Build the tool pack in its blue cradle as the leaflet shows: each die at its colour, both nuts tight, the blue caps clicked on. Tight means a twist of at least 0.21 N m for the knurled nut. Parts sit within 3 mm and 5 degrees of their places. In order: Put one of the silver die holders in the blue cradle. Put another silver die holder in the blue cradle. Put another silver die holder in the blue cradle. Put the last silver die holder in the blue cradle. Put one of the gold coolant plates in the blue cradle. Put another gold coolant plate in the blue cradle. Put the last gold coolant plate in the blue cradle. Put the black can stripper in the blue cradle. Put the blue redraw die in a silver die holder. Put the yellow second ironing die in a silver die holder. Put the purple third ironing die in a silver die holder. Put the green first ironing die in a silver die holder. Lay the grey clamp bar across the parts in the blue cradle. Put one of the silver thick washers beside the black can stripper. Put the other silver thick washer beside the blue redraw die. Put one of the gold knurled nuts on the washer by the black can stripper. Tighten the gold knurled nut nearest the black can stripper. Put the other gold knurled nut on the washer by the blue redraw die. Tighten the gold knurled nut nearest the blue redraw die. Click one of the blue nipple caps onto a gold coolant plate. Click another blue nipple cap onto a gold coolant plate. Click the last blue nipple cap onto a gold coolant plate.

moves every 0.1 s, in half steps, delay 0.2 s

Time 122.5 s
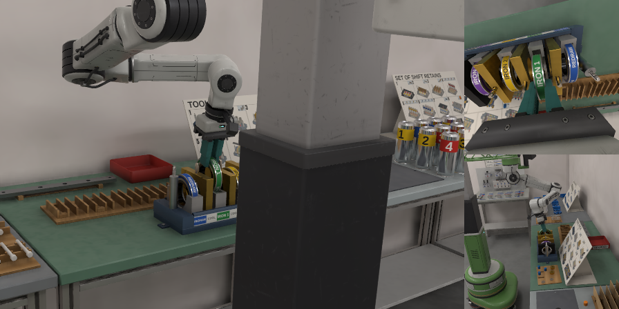C515 R490610632486597519419500441018e416545614

R500524500e503510497
R501520497e503510497
R501514497e501508497
R500508500e502504499
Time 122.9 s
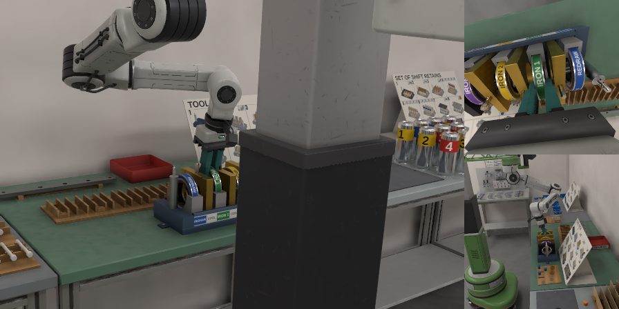C515 R490617632486597519419500441018e416548613

R500502500e500502500
hold
hold
hold
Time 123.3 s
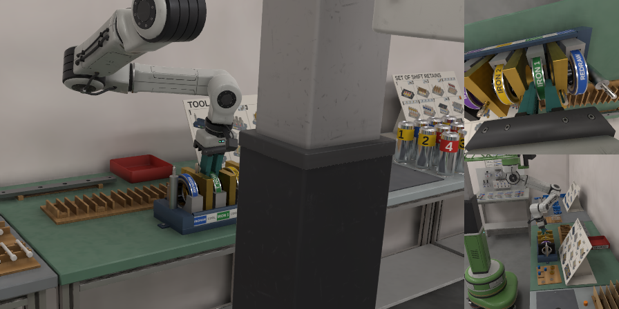C515 R490618632486597520419500441018e416549613

R500494500
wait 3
R500500500500500500510
R500500500500500500504
R500488500
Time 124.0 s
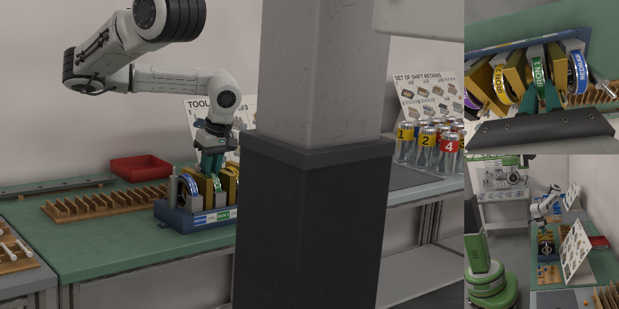C515 R490618632486597519419500441018e416549613

R500462500
R497434499e494468511
R492414502500496500500e488458512
R477416508499490498522e478458501
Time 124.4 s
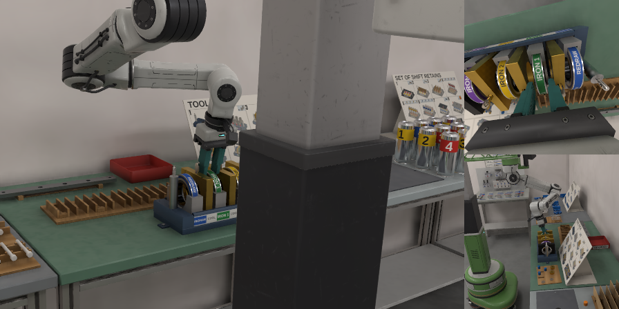C515 R490610632486597519419500441028e415546614

R452442516499480498500
R425476524500470496500
R403506534499462494500
R390524538498456492500e432506415
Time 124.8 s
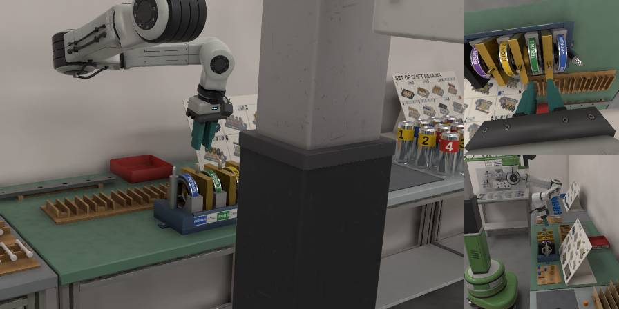C515 R480598636486597517428502430033e407540609

R383532539498454492500e441506415
R383532539498452492500e455510422
R383532539498452492500e467514429
R383532539498452492500e476516438
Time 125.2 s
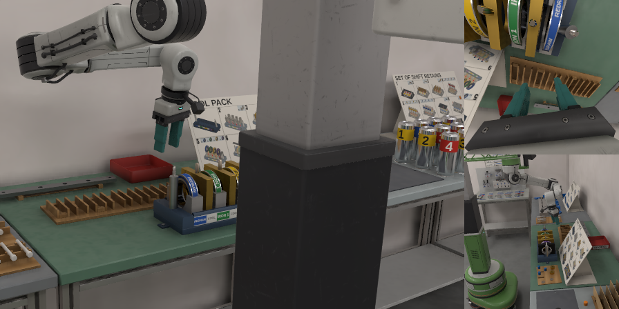C515 R455604644487599511456504410050e395541591

R383532539499454494500e484518450
R384530541499454494500e489516463
R384530540501452493500e495514476
R384532540501452493500e500512487
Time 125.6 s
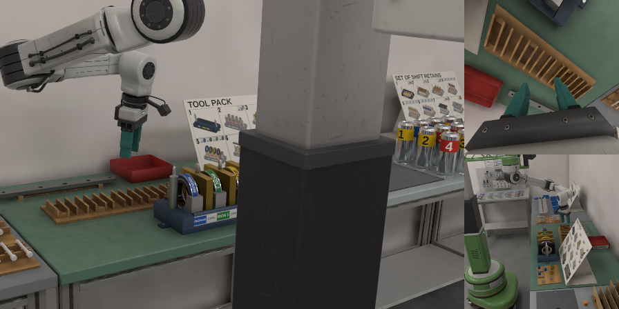C515 R430611653490599505491504401050e391545580

R386532540498454492500e504510500
R386532540498454492500
R387530541499454494500
R391530540499454494500
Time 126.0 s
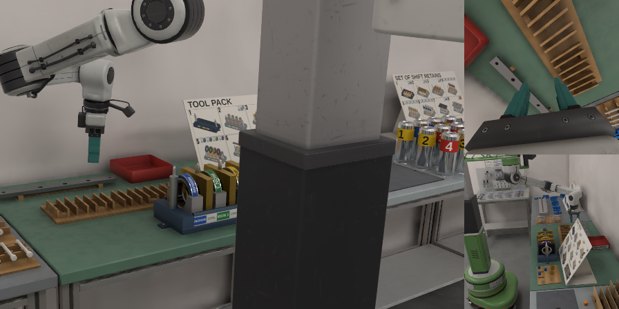C515 R408617660494600502522503403050e391547579

R402528537499460494500
R425530528500468496500
R456536518502480499500
R480536509
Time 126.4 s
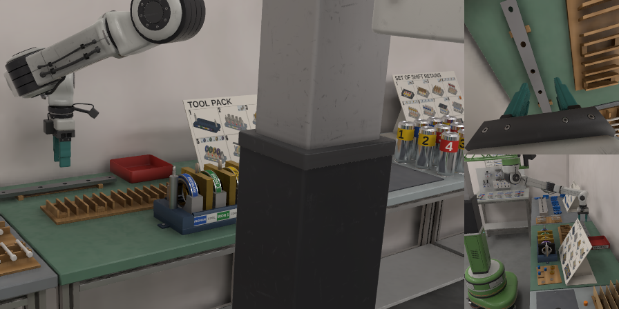C515 R383625668500600499554499416050e396549589

R495520504501498502500
R502504504
hold
hold
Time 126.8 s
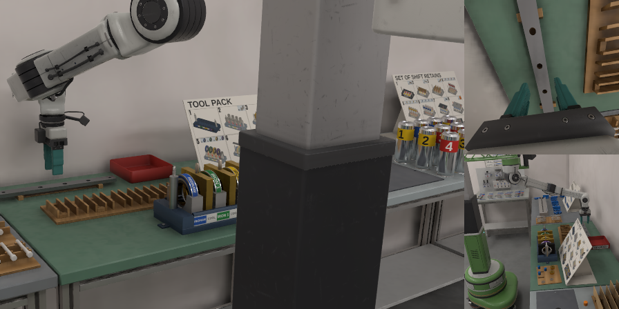C515 R380630670500600500558500418050e399550592

hold
hold
hold
R503498501
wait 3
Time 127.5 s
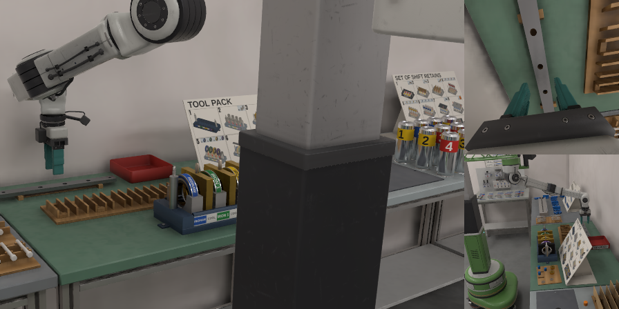C515 R381629670500600500558500418050e399550592

R502520499e505502506
R502542499
R502548499
R503542501
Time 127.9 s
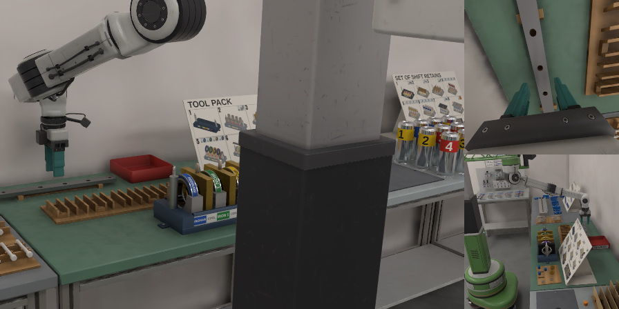C515 R381634670500600500558500418050e400551593

R502532499
R502522499
R500510500
hold
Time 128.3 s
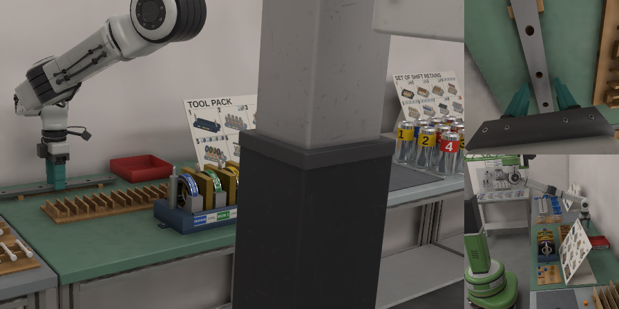C515 R381641670500600500558500418050e404554595

hold
R500500500500500500460
R500500500500500500460
R500500500500500500460
hold
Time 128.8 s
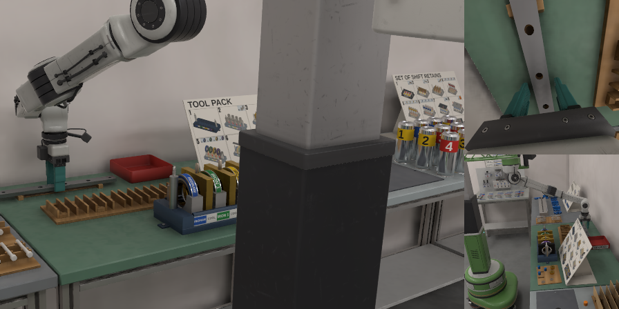C515 R381642670500600500558500418050e404554596

hold
R502498499500500500460
R502498499500500500463
hold
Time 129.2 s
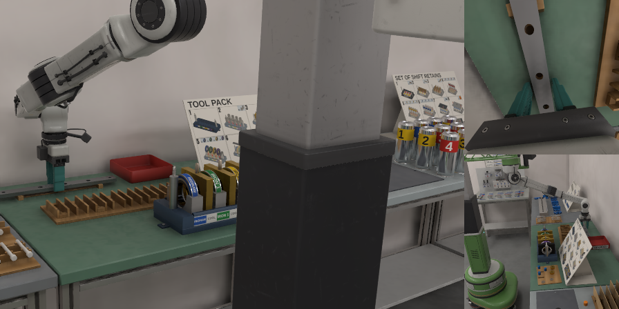C515 R381642670500600500558500418033e404555596

hold
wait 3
R500470500
R504438498500504500500
R517408494502514499500e455466461
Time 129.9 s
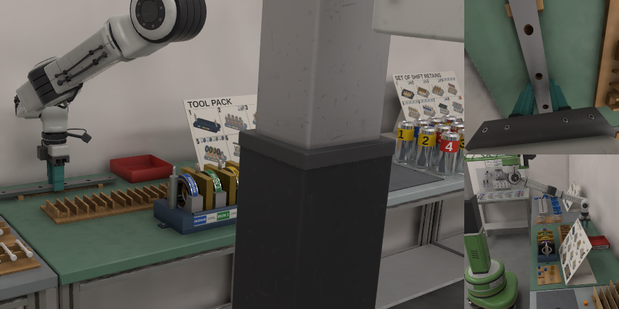C515 R382641670500600500558500418032e403554595

R536398483502526499500
R558412469500544500500
R576432460499558498500
R585450456499564498500e474488455
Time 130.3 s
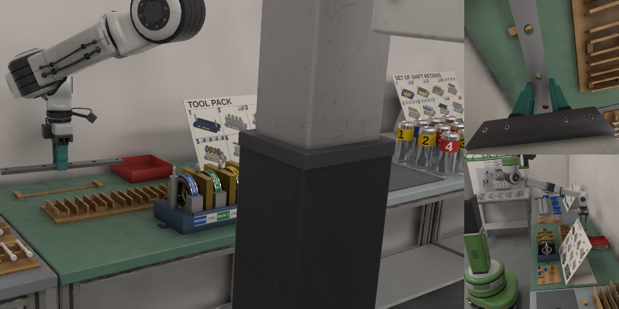C515 R389622666499600500540501408032e394548585

R586456453499564498500e478486462
R588456452499564498500e482484471
R589456454499564498500e485482478
R589456454499566498500e489482485
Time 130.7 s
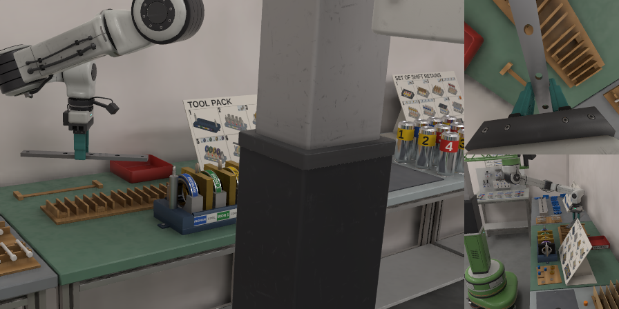C515 R405615657499600500498500400032e390547578

R587456455499566498500e490480492
R589456454499564498500e491476500
R589458454499564498500e494476505
R589458454500566500500e495474513
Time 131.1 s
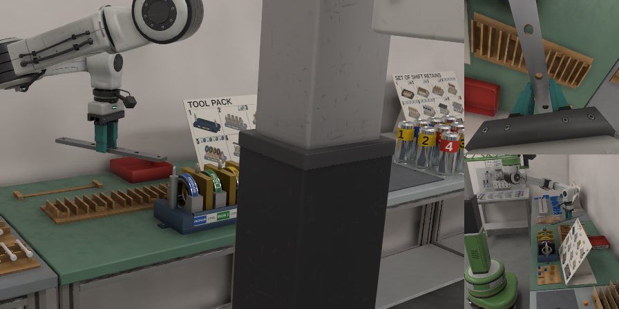C515 R426605646500600500446500416032e387542574

R589458454499566498500e499476522
R587458455499564498500e505478531
R589458459500564500500e510480541
R590464467500566500500e517478556
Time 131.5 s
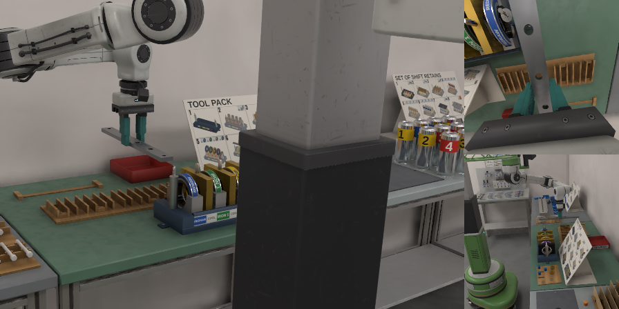C515 R445598637500600500412500452032e387537578

R589470478497564499500e525480568
R588474490497564499500e536484578
R590478498500564500500e542486582
R592484508500564500500e555484589
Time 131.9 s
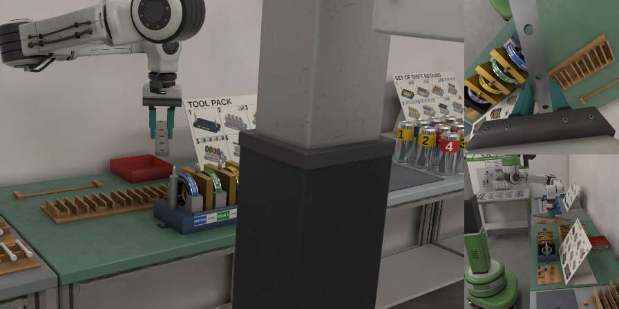C515 R464592632500600500400500500032e392533592

R592488517500564500500e563490588
R591490526500564500500e571488586
R590494529500562500500e575490580
R587504530500558500500e574494569
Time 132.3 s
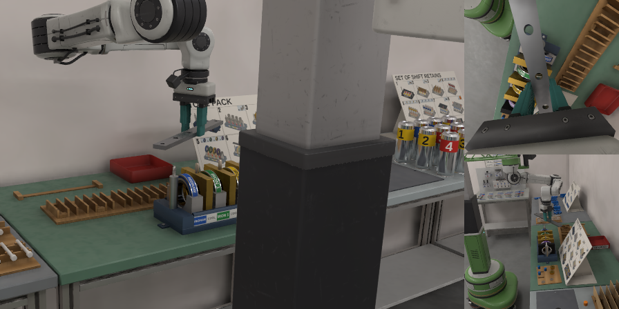C515 R484590635500600500412500548032e405530611

R576518526500552500500e566506553
R556536520502538499500e551514534
R535550513502522499500e534522517
R516552506500510500500e518526505
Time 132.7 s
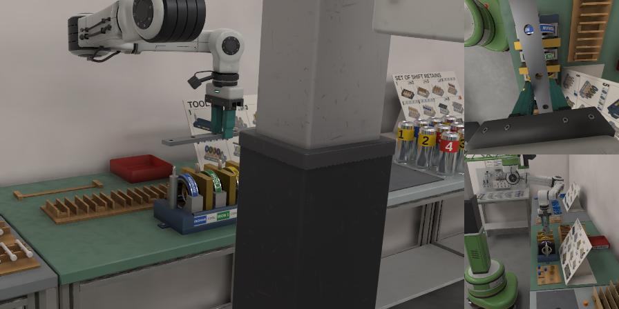C515 R500595641500600500437500578032e420532623

R505544502e508524498
R500524500500500500500e503514497
Re499502498
hold
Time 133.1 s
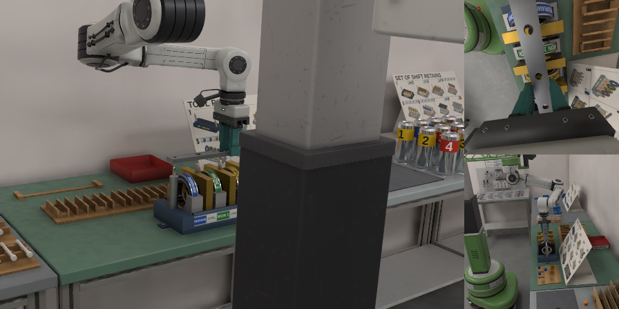C515 R503605642500600500441500581032e423536623

hold
R500496500
R499500498
R499504498499500498500
R499504498
R500504500
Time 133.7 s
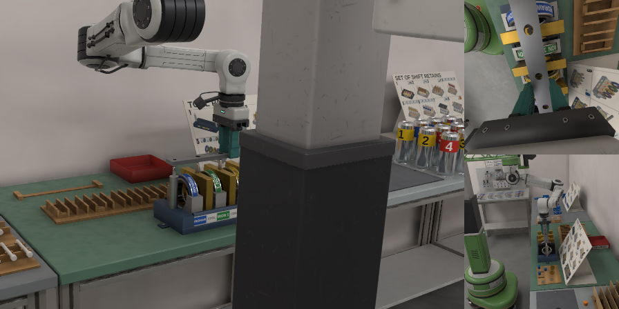C515 R502606642500600500441500581032e422538623

R500504500
R499504498
R499504498
R500504500
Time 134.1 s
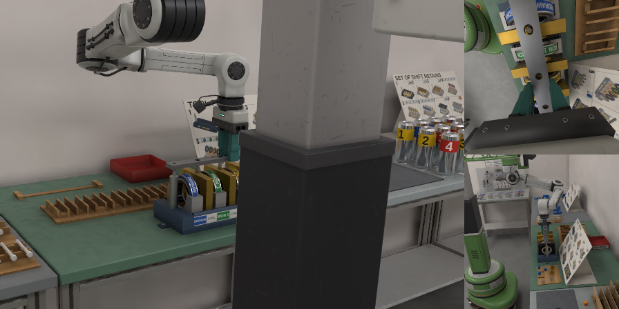C515 R502608642501600500441501581032e422539622

R500506500
R499506498
R499504498
R500504500
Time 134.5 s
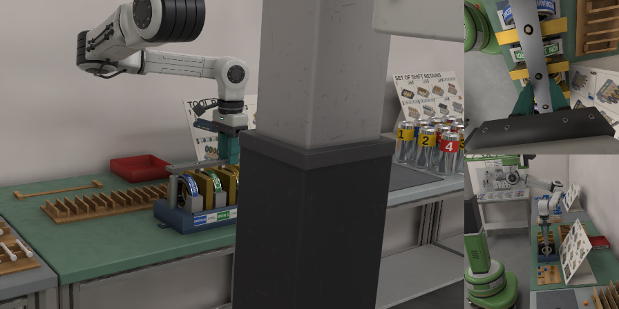C515 R502610642501600500441501581032e422540622

R500504500
R502504499
R502504499
R500502500
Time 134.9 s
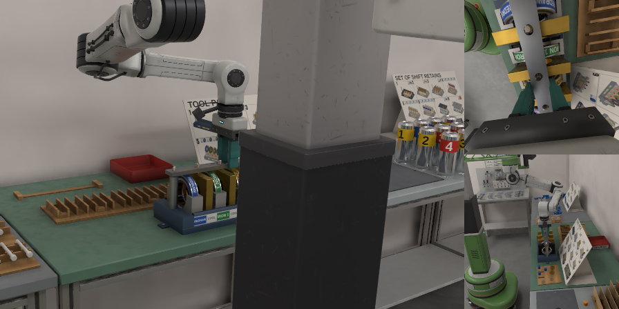C515 R502612642501600500441501581032e423541621

hold
hold
R500502500500500500510
R500502500500500500505
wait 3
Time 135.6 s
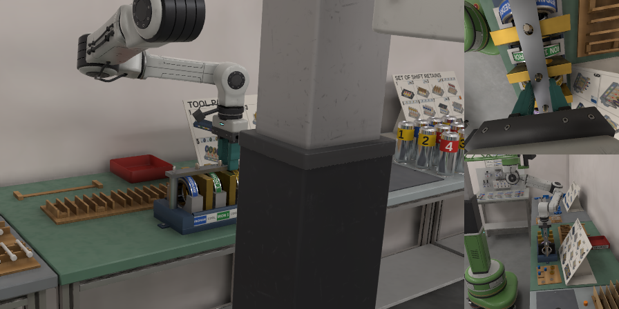C515 R502613642500600500441500581032e423542621

hold
R501490497
R502470499e496480506
R500452500e495468509
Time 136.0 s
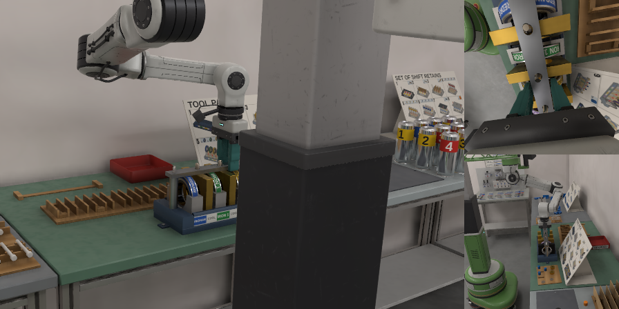C515 R502614642500600500441500581037e423542621

R499442503
R500446500
R500456500
R500472500
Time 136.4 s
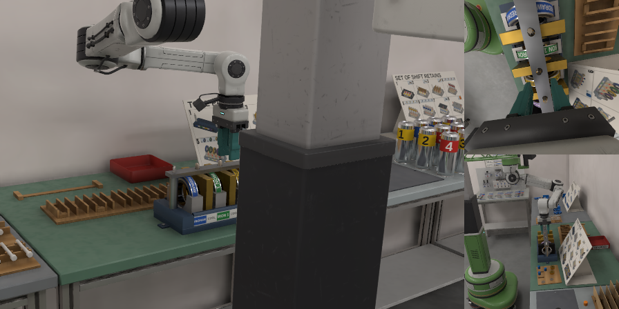C515 R502603642501600500441500581037e422535623

R500486500
hold
hold
hold
